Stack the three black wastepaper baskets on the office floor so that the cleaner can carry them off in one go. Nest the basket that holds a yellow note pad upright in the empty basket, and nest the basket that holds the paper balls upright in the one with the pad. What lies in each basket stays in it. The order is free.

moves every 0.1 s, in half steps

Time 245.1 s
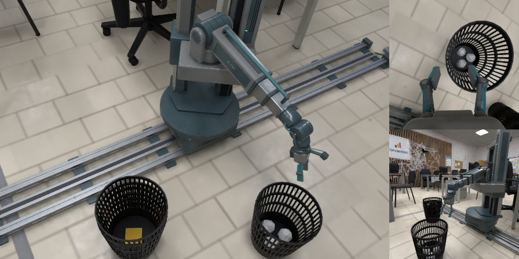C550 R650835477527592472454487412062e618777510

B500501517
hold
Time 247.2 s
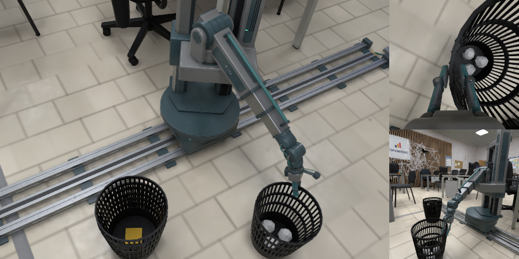C550 R653872475528592472455487411018e623808507

R500500500
hold
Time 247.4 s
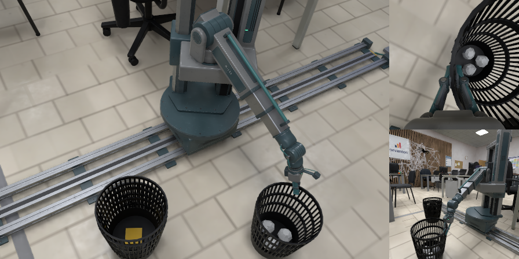C550 R653872475527592472455487412004e623808507

hold
hold
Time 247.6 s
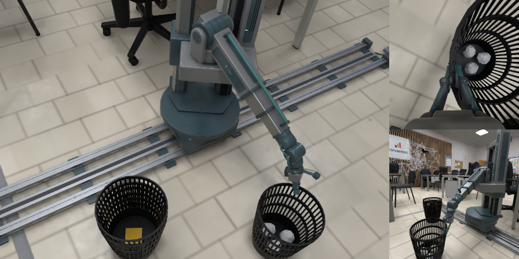C550 R653872475528592473455487412004e623808507

hold
hold
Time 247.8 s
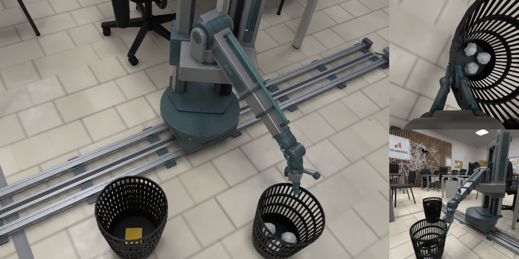C550 R653872475528592473455487412004e623808507

R500486500
R500472500
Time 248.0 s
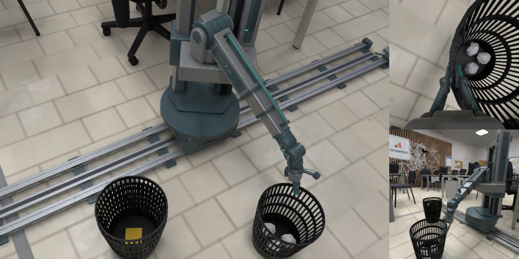C550 R653872475528592473455488412004e623808507

R499448499
R494432497
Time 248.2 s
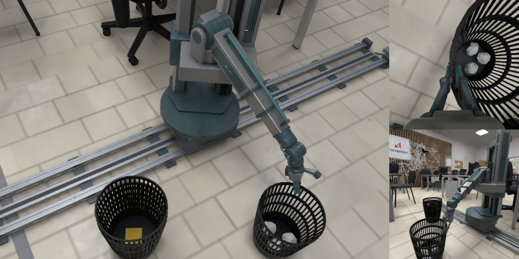C550 R653869475528592474455489411004e622805507

R488416495
R481414494
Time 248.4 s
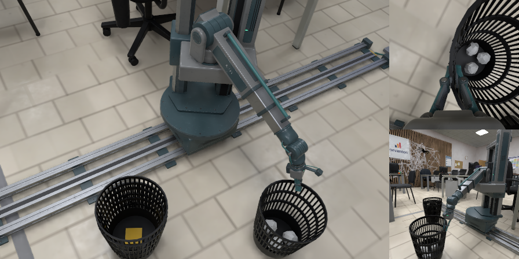C550 R653862475528593474455489411004e622800507

R481424491
R484444494
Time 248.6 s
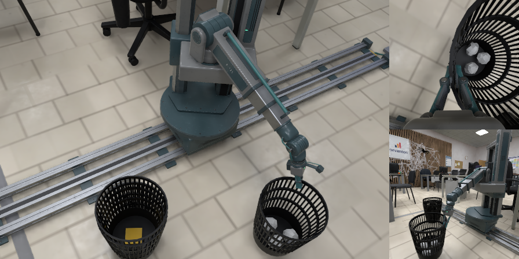C550 R651856475528592474455489411004e620794507

R490466496
R494482497496500502500
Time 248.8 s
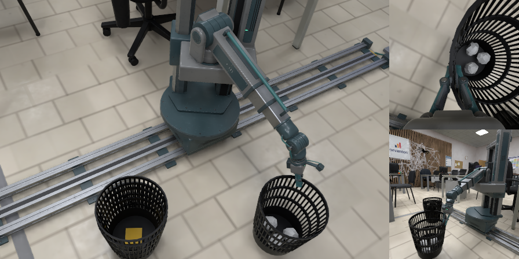C550 R650852474528592474455489411004e619791507

R499492499
hold
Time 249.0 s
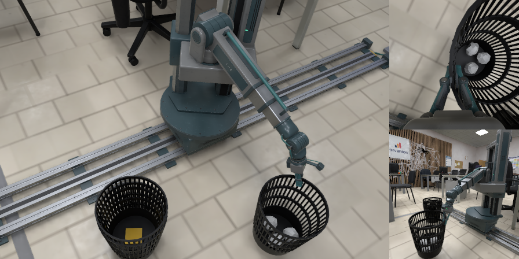C550 R650851474528592474455488411004e619790507

R500498500496500502500
hold
R496490499
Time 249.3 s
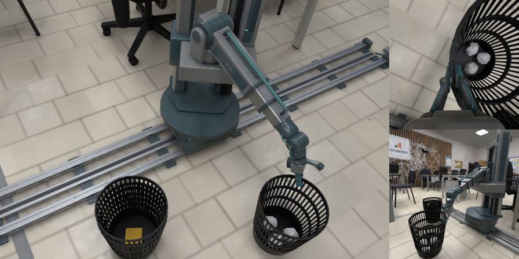C550 R650852474528592474455488411004e619790507

R487478496494502503500
R476456491494506503500
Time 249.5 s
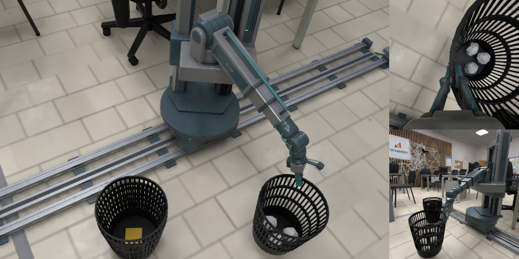C550 R649850474527592473455488412004e618789507

R464436486494508500500
R454414482496510499500
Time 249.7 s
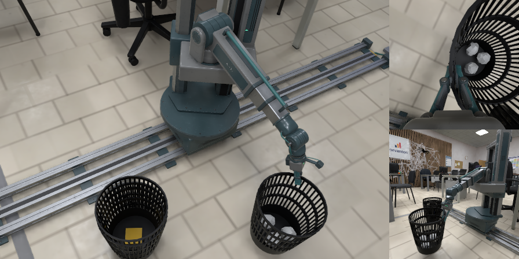C550 R646845473527592472453487413004e617786507

R442394477496512499500
R434382477494514500500
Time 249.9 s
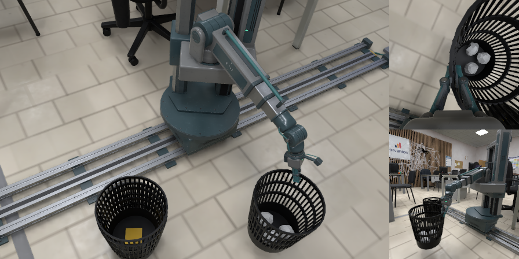C550 R642836471526592471449488415004e613779506

R430374476494516500500
R427370476494516497500
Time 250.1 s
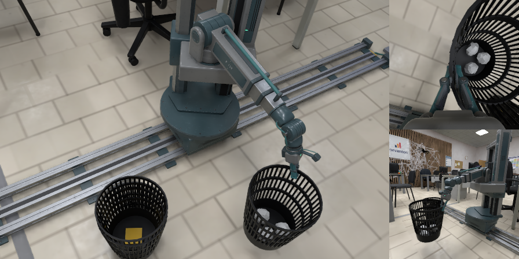C550 R637829469525592470447487416004e608771506

R427370476494516497500
R425370478494516497500
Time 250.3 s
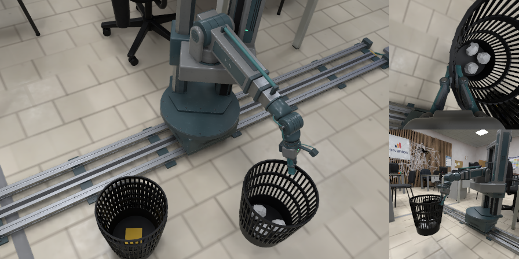C550 R630815467524592468442488420004e603762506

R424372479494516500500
R418376480494518500500
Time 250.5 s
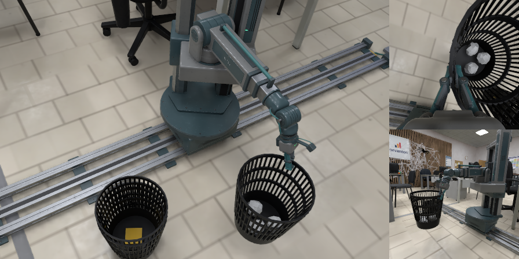C550 R624805465523591467438488423004e599754506

R411382479496520502500
R404388477496520502500
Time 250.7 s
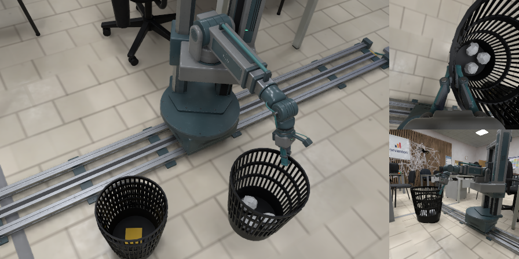C550 R616795464521591465433488426004e594746505

R397396476496522502500
R388404474496524502500
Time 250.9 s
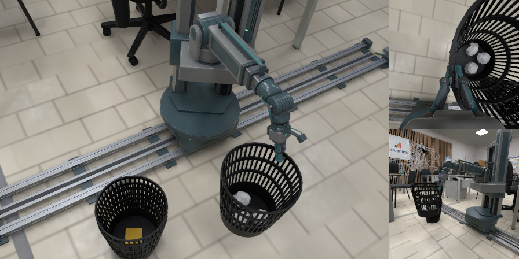C550 R608787462519591464429488431004e588739505

R380414471496526502500
R373424470496528502500
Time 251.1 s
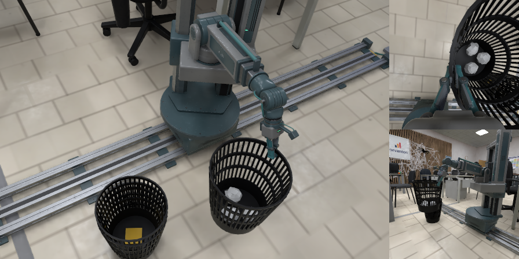C550 R598780460517591463424488436004e581733504

R368436469496530502500
R363448469496530502500
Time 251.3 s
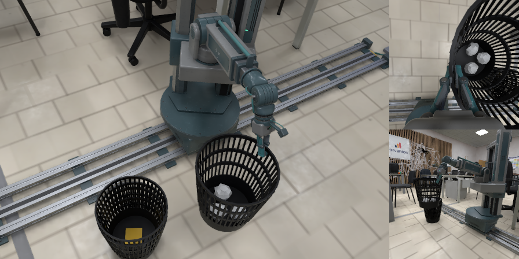C550 R588775457514591461419488443004e574729503

R360460467497532503500
R357470464496532504500
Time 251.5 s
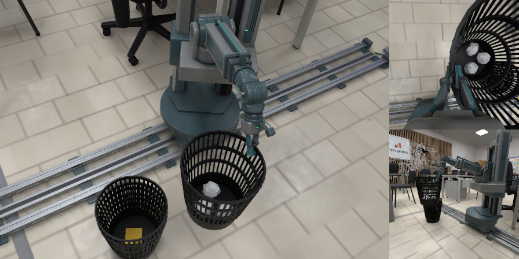C550 R576772455511591460414489450004e566726501

R357480461496534504500
R355488460496532504500
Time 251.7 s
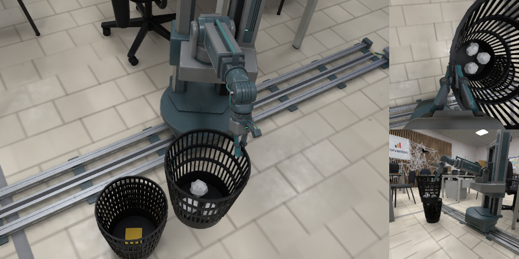C550 R565771452507591459410488459004e559725499

R355492460497532503500
R355496460497532503500
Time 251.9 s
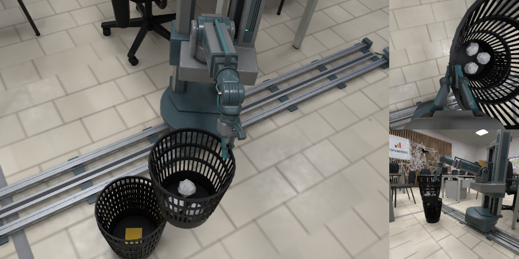C550 R553770448504591459406489467004e551724497

R355496460499532504500
R354498461497532506500
